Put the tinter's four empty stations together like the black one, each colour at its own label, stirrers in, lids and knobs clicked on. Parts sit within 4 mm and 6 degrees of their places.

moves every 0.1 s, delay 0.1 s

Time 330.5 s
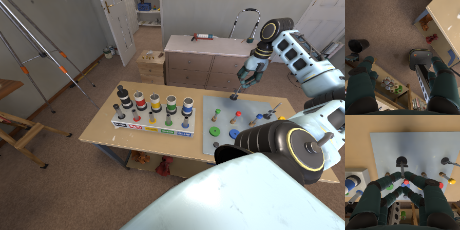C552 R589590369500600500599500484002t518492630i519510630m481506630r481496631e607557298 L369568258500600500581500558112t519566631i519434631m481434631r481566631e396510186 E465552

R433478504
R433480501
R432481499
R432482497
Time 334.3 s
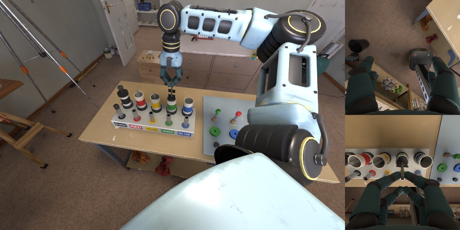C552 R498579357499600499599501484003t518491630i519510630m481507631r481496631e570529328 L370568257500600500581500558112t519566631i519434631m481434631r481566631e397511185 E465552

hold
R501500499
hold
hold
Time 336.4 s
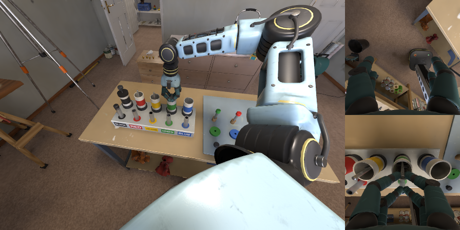C552 R498602357500600500599500484005t518490630i519511631m481509631r481495631e567527329 L370568257500600500581500558112t519566631i519434631m481434631r481566631e397510185 E465552

R501495499t500487500i500513500m500512500r500484500
R501485499t500490500i500510500e503503500
R505473500i500506500m500509500e508503498
R519467502t500499500e521512496
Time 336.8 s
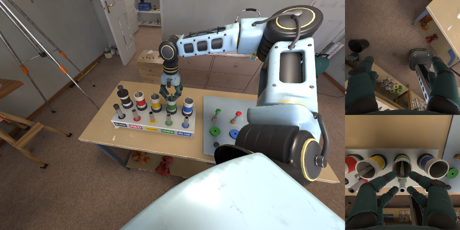C552 R498600357500600500599500484025t518479631i519520631m481517631r481483631e567527329 L370568257500600500581500558112t519566631i519434631m481434631r481566631e397510185 E465552

R536468504e532520493
R553476506
R564484507
R569491507
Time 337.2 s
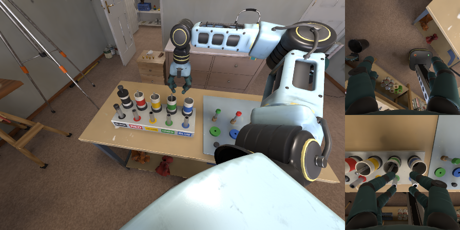C552 R510588358500600500599500484027t518478630i519522631m481522631r481479631e578533326 L370568257500600500581500558112t519566631i519434631m481434631r481566631e397511185 E465552

R570496506
R570499505499500499500
R570501504
R570502503
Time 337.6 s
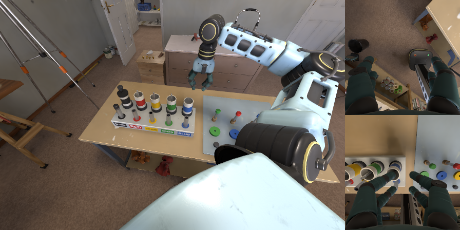C552 R533587361499600500599501484027t518478630i519522631m481522631r481478631e593546317 L369568257500600500581500558112t519566631i519434631m481434631r481566631e396511186 E465552

R571504502
R571505501e519529471
R571506500e518521469
R571507499e517511469
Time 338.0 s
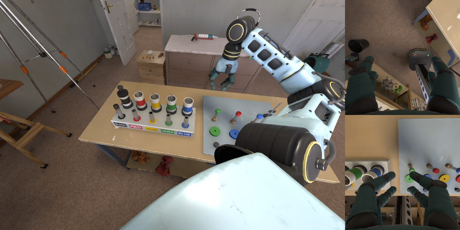C552 R557588362498600499599501484027t518478630i519522631m481522631r481478631e601559307 L369568257500600500581500558112t519566631i519434631m481434631r481566631e396511186 E465552

R571507498e516504469
R571508497e515498469
R571508496e514491470
R571509496e512487473
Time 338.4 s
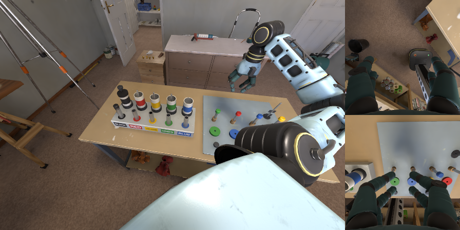C552 R581591362499600499599501484027t518478630i519522631m481522631r481478631e607562296 L369568258500600500581500558112t519566631i519434631m481434631r481566631e396511186 E465552

R570509495e510484476
R570510495e508482479
R570511494e506483482
R570512493e503491488
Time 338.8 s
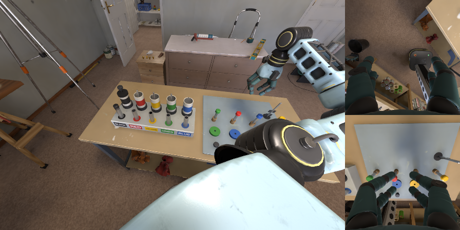C552 R605594361499600499599501484027t518478630i519522631m481522631r481478631e611557288 L369568258500600500581500558112t519566631i519434631m481434631r481566631e396510186 E465552

R569513491
R568516490
R567518489
R562520489
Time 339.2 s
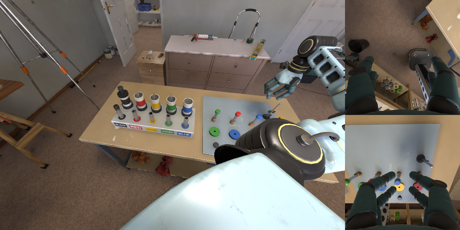C552 R625599359499600499599501484027t518478630i519522631m481522631r481478631e611556285 L369569258500600500581500558112t519566631i519434631m481434631r481566631e396511186 E465552

R554521489
R539521491
R525519493
R513512496
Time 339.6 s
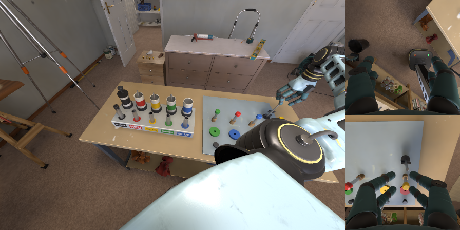C552 R645608355499600499599501484027t518478630i519522631m481522631r481478631e610556288 L369569258500600500581500558112t519566631i519434631m481434631r481566631e396511186 E465552

hold
hold
hold
hold
hold
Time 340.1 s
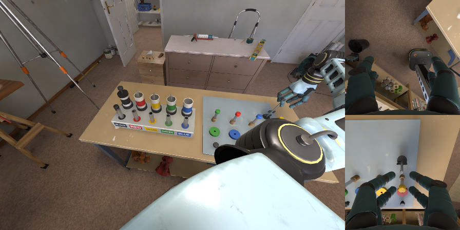C552 R647610355500600499599500484027t518478630i519522631m481522631r481478631e610556288 L369569258500600500581500558112t519566631i519434631m481434631r481566631e396511186 E465552

R499499499
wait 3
R499507498t500504500i500496500m500495500r500506499
R499515499
R499518499i500496500r500505500
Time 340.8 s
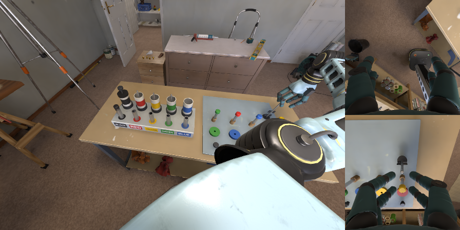C552 R647610355500600499599500484027t518479630i519522631m481522631r481479631e610556288 L369569258500600500581500558112t519566631i519434631m481434631r481566631e396511186 E465552

R499516499t500504500i500496500m500495500r500504500
Ri500496500m500495500r500504500
R500504498t500504500i500496500r500505500
Rt500504500i500496500m500495500r500504500
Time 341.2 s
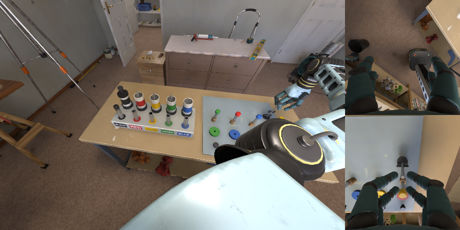C552 R647616355500600499599500484015t518484630i519516631m481515631r481485631e610557288 L369569258500600500581500558112t519566631i519434631m481434631r481566631e396511186 E465552

Ri500496500m500495500r500504500
Rt500504500i500496500m500495500r500504500
Ri500496500m500495500r500504500
Rt500504500i500496500m500495500r500504500
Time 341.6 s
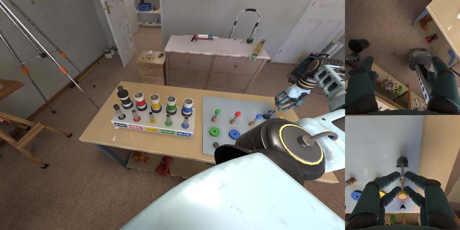C552 R647617355500600499599500484007t518489631i519512631m481509631r481490631e610558288 L369569258500600500581500558112t519566631i519434631m481434631r481566631e396511186 E465552

Rt500499500i500499500m500498500
Rt500505498i500491496m500492496r500508496
R499497499t500512494i500481490m500483490r500517490
R498487499t500516491i500476486m500477485r500523485
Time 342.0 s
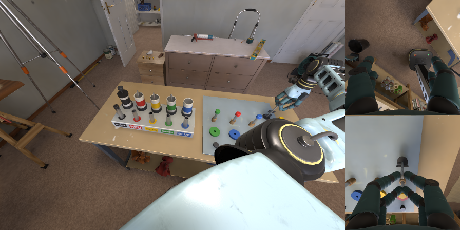C552 R647617355500600499599500484004t518490631i519510631m481506631r481494630e610557288 L369569258500600500581500558112t519566631i519434631m481434631r481566631e396511186 E465552

R493476500t500515492i500477487m500478486r500522487
R479467503i500477487
R462463506
R448464507
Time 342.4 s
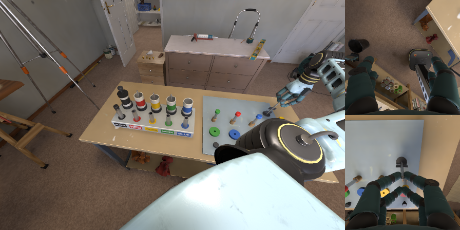C552 R643609356500600500599500484002t518491630i519509630m481505630r481495630e611556287 L369569258500600500581500558112t519566631i519434631m481434631r481566631e396511186 E465552

R440466508e501501494
R436470506
R434472506
R433474504
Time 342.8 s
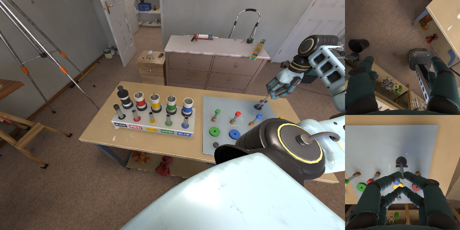C552 R623597359501600500599499484002t518491630i519509630m481505630r481495630e611555284 L369569258500600500581500558112t519566631i519434631m481434631r481566631e396511186 E465552

R432475503e498490508 Le501500500
R432476501e497484510 Le502500500
R431477500 Le500503500
R430478499
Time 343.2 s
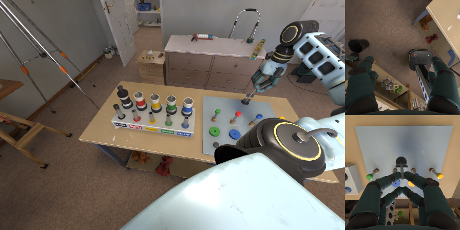C552 R600589360501600500599499484002t518491629i519509630m481505630r481495630e611552286 L369568258500600500581500558112t519566631i519434631m481434631r481566631e396510186 E465552

R430479499
R430480498
R430481497
R430482495
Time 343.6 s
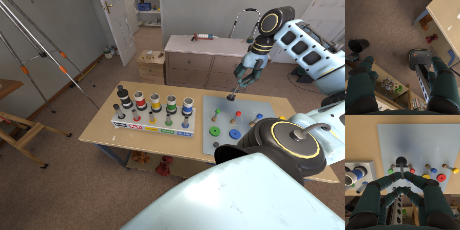C552 R576581360501600500599499484002t518491629i519509630m481505630r481495630e609550294 L369568258500600500581500558112t519566631i519434631m481434631r481566631e396511186 E465552

R430482494
R430483493
R429485492
R429487491
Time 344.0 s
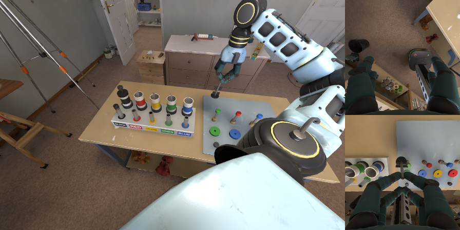C552 R555576359501600500599499484002t518491629i519509630m481505630r481495630e602550306 L369568258500600500581500558112t519566631i519434631m481434631r481566631e396511186 E465552

R430490490
R434494489e464498534
R442500489e467497528
R458507491
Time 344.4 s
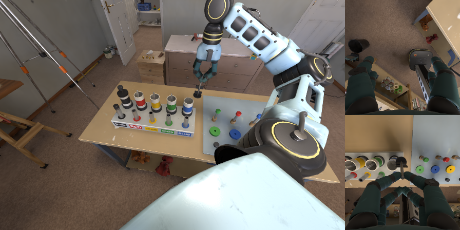C552 R529572356501600499599499484002t518491629i519509630m481505630r481495630e590550320 L369568257500600500581500558112t519566631i519434631m481434631r481566631e396511186 E465552

R475512493
R489510496
Rt500511496i500479489m500482490r500518490
Rt500506498i500486494m500489495r500511495
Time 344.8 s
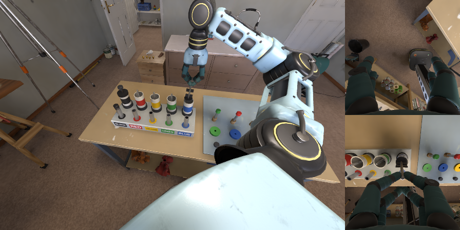C552 R520575354501600499599499484002t518491630i519509630m481505630r481495630e585549325 L370568257500600500581500558112t519566631i519434631m481434631r481566631e397511185 E465552

Rt500505499i500489495m500491496r500509496
Rt500506498
hold
R501500498t500507497
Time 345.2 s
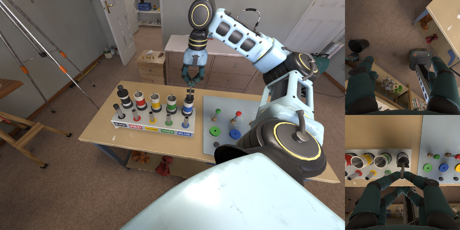C552 R520576354500600499599500484003t518490631i519509630m481506630r481494630e585549325 L369568257500600500581500558112t519566631i519434631m481434631r481566631e397511186 E465552

R502501496
R502502494
R502503494
R501505496
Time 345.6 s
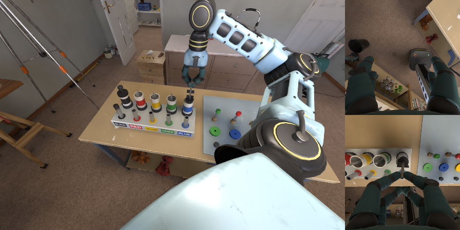C552 R520576353500600499599500484003t518490631i519509630m481506630r481494630e585549324 L369568257500600500581500558112t519566631i519434631m481434631r481566631e396511186 E465552

R500506498
R500507499
R500505499
Rt500508497m500489495r500511495
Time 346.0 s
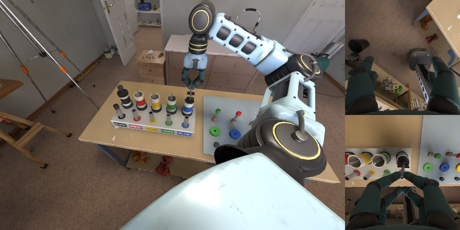C552 R520578352500600499599500484003t518490631i519509630m481506630r481494630e586550324 L369568257500600500581500558112t519566631i519434631m481434631r481566631e397511186 E465552

R501499499t500510496i500487494m500487493r500513493
hold
hold
hold
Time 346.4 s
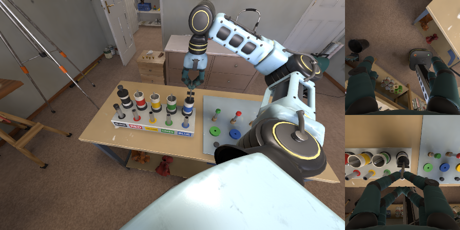C552 R520578352500600500599500484002t518490630i519509630m481505630r481494630e586550324 L369568257500600500581500558112t519566631i519434631m481434631r481566631e397511186 E465552

hold
hold
R501496501t500507497i500490496m500491495r500509496
R501493503
R501493503
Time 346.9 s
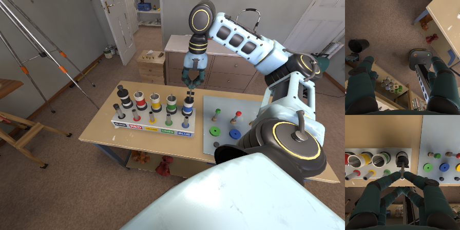C552 R520578352500600499599500484003t518490630i519509630m481506630r481494630e586550324 L369568257500600500581500558112t519566631i519434631m481434631r481566631e397511186 E465552

R501496501
hold
hold
hold
hold
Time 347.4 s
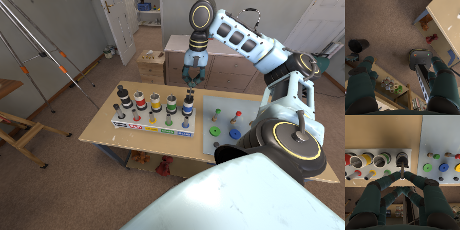C552 R520576353500600499599500484003t518490630i519509631m481506630r481494630e585549324 L369568257500600500581500558112t519566631i519434631m481434631r481566631e397511186 E465552

R501500499
hold
R501500499
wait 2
R500500499
R498500498
R497502497
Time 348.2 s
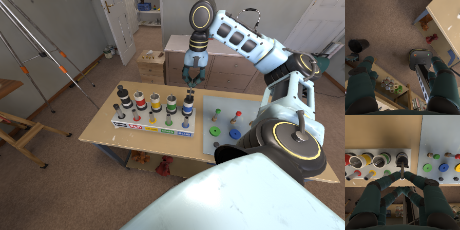C552 R520577353500600499599500484003t518490630i519509631m481506630r481494630e585549324 L369568257500600500581500558112t519566631i519434631m481434631r481566631e396511186 E465552

R498504497
R499505498
R500506499
R500505499
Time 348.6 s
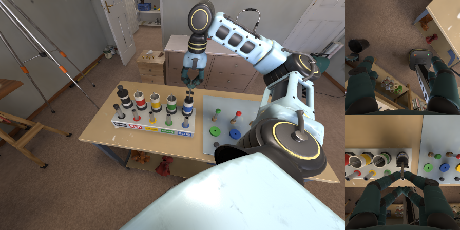C552 R520578353500600499599500484003t518490630i519509631m481506630r481494630e585550324 L369568257500600500581500558112t519566631i519434631m481434631r481566631e397511186 E465552

hold
R501501499
hold
hold
R501512499
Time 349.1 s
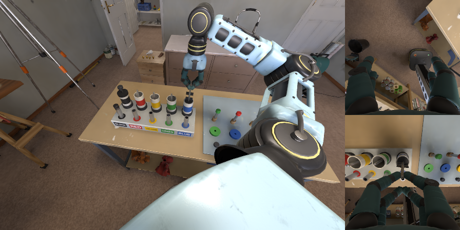C552 R520579353500600499599500484003t518490630i519509631m481506630r481494630e586550324 L369568257500600500581500558112t519566631i519434631m481434631r481566631e397511186 E465552

R501524499
R501536499501500501500
R501540499i500488495m500489495r500511495
R501539498t500509496i500486493m500487493r500513493
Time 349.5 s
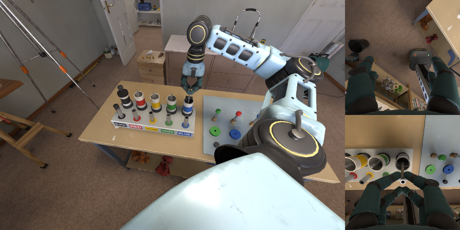C552 R520588353500600500599500484003t518490630i519509631m481506630r481494630e587551323 L369568257500600500581500558112t519566631i519434631m481434631r481566631e397511186 E465552

R501535498t500511495i500483492m500484492r500515492
R501528499t500512494i500481490m500482490r500518490
R501520499t500514494i500479489m500480489r500520489
R501511499t500515493i500477487m500478487r500522487
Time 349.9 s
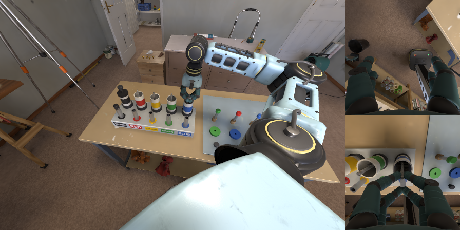C552 R520600353499600500599501484002t518491630i519509630m481505630r481495630e589553321 L369568257500600500581500558112t519566631i519434631m481434631r481566631e396511186 E465552

hold
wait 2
Rt500511495i500482491m500483491r500517491
R500498499t500504498i500494497m500494497r500506497
Rt500499500i500501500m500501500r500499500
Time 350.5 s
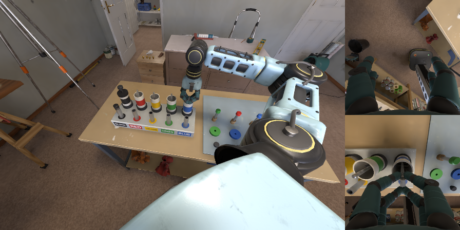C552 R520602353499600500599501484002t518491630i519509630m481505630r481495630e590554321 L369568257500600500581500558112t519566631i519434631m481434631r481566631e396511186 E465552

R500497499t500497500i500503500m500503500r500497500
Rt500495500i500505500m500505500r500495500
R501496499t500482500i500517499m500518500r500482500
R501487499t500472501i500527500m500529501r500470501
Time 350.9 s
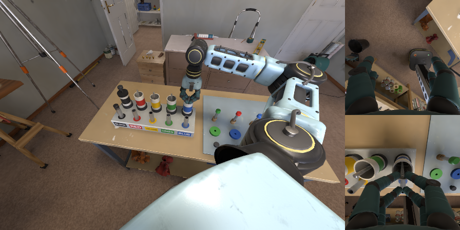C552 R520601353499600500599501484009t518488630i519513631m481509630r481492630e590554321 L369568257500600500581500558112t519566631i519434631m481434631r481566631e397511186 E465552

R504477500i500524501m500527501r500473501
R515474502i500515500m500518500r500482500
R531478505
R548489506
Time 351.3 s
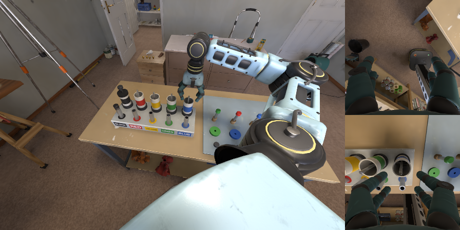C552 R521595353499600500599501484061t518461631i519538631m481536632r481463631e590553320 L369568257500600500581500558112t519566631i519434631m481434631r481566631e397511186 E465552

R559498506
R565507503
R567511500m500501500r500499500e531495456
R566515496e527497455
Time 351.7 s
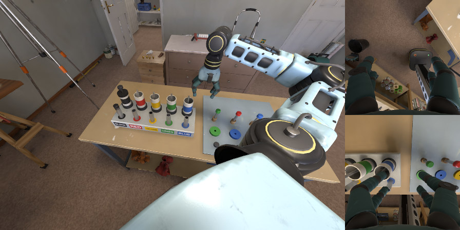C552 R539593356498600500599502484064t518460631i519540631m481540631r481460631e600550309 L369568257500600500581500558112t519566631i519434631m481434631r481566631e396511186 E465552

R565516493
R563519489
R563521485
R561524482
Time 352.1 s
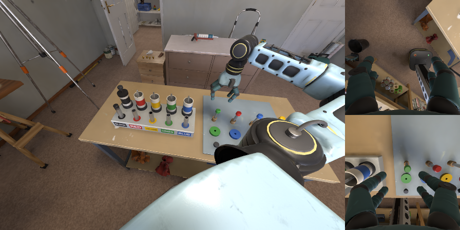C552 R562599354498600500599502484064t518460631i519540631m481540631r481460631e609549293 L369568258500600500581500558112t519566631i519434631m481434631r481566631e396511186 E465552

R558526479
R551528479
R542529480e504500469
R529527485
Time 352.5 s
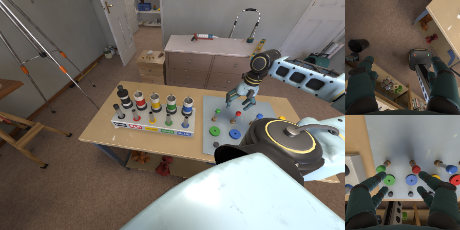C552 R582608348499600500599501484064t518460631i519540631m481540631r481460631e613547278 L369568258500600500581500558112t519566631i519434631m481434631r481566631e396511186 E465552

R517522491
R508513495
R503506498
hold
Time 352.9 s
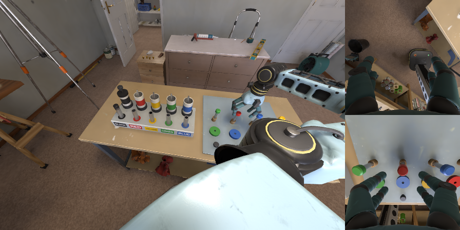C552 R589617344499600500599501484064t518460631i519540631m481540631r481460631e613547273 L369568258500600500581500558112t519566631i519434631m481434631r481566631e396511186 E465552

hold
hold
R500507499t500512500i500488500m500488500r500512500
R500515499
R500518499t500512500i500488500m500488500r500512500
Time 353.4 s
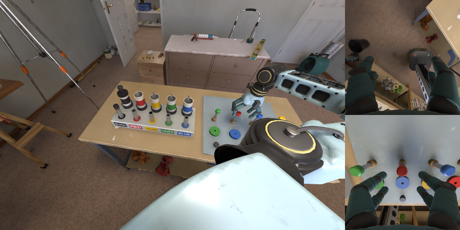C552 R590618344499600500599501484059t518462631i519538631m481538631r481462631e613547273 L369568258500600500581500558112t519566631i519434631m481434631r481566631e396511186 E465552

R500515499t500512500i500488500m500488500r500512500
R500509499t500512500i500488500m500488500r500512500
Ri500488500m500488500r500512500
Rt500506500i500495500m500494500r500506500
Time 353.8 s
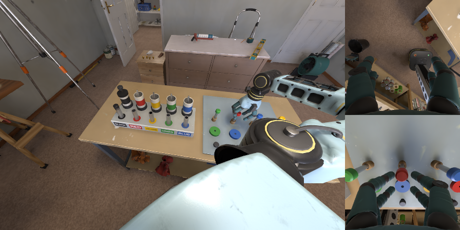C552 R590623344499600500599501484027t518479631i519523631m481523631r481477631e613548274 L369568258500600500581500558112t519566631i519434631m481434631r481566631e396511186 E465552

Rt500502499i500498499m500499499r500501499
Rt500507497i500491496m500493497r500507497
R500498499t500512495i500482493m500485494r500515494
R500486499t500515494i500477491m500481492r500519492
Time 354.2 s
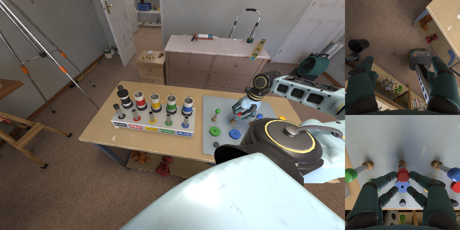C552 R590623344499600500599501484022t518482631i519521631m481516630r481484630e613548274 L369568258500600500581500558112t519566631i519434631m481434631r481566631e396511186 E465552

R499471499t500514495r500513494
R496455500t500514495i500477491r500509496e500499495
R492445501e500500498
R482442504e499499508
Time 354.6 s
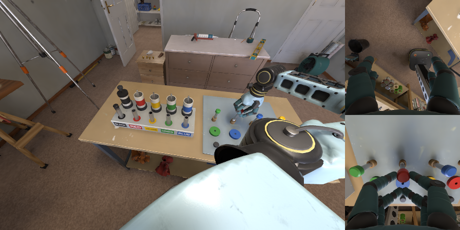C552 R589618344499600500599501484020t518483631i519520631m481506627r481494627e613547273 L369568258500600500581500558112t519566631i519434631m481434631r481566631e396511186 E465552

R472443508e499499517
R461448511e497500529
R453453512
R447459512
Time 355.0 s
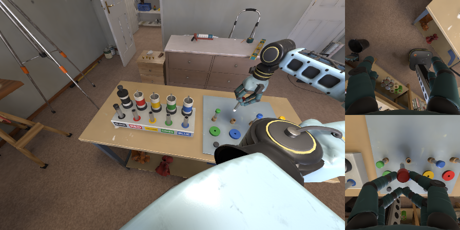C552 R581596347499600501599501484020t518483631i519520631m481506627r481494627e613547277 L369568258500600500581500558112t519566631i519434631m481434631r481566631e396511186 E465552

R443463511
R440468510
R437472509
R435475508
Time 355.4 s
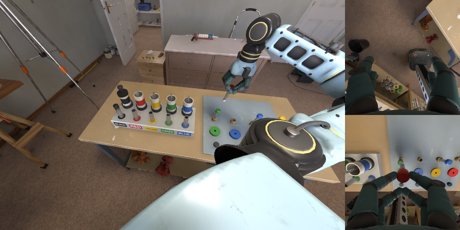C552 R562583351500600500599500484020t518483631i519520631m481506627r481494627e609547293 L369568258500600500581500558112t519566631i519434631m481434631r481566631e396510186 E465552

R435477507
R434480505
R434482503
R433484502e451501546 Le500499501
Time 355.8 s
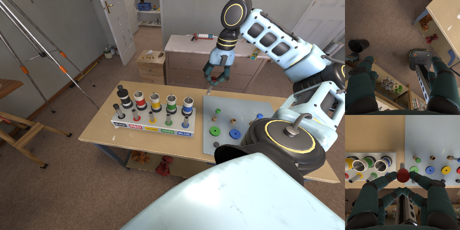C552 R543576354500600500599500484020t518483631i519520631m481506627r481494627e597549313 L369568258500600500581500558112t519566631i519434631m481434631r481566631e396510186 E465552

R435486500e453493537
R446489499e463483525
R458493497500499501500e476469512
R469495497e487458501
